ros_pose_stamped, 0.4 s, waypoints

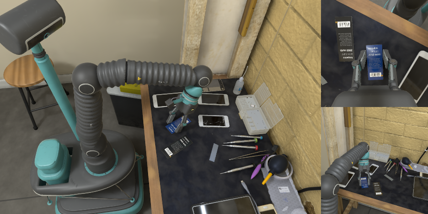R 423 -66 18, -40 -21 -89, -47 88 0, 45. Camera 301 -589 790, 8 62 -78, 99 -12 0
pose: {position: {x: 0.4233, y: -0.0655, z: 0.0178}, orientation: {x: 0.236, y: -0.943, z: 0.056, w: 0.226}}
gripper: {position: 0.0447}

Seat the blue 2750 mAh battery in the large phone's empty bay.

pose: {position: {x: 0.4263, y: -0.0629, z: 0.0424}, orientation: {x: 0.257, y: -0.940, z: 0.057, w: 0.217}}
gripper: {position: 0.0349}
